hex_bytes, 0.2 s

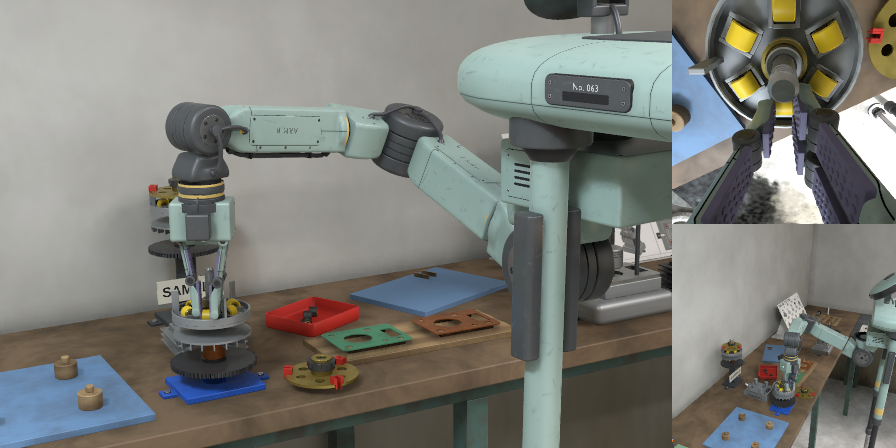R -192 439 1505, -1 100 0, 100 1 -4, 13. Base. Camera 1377, -1 21 98, 100 3 0

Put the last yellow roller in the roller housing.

800800800800800800CEA800800800
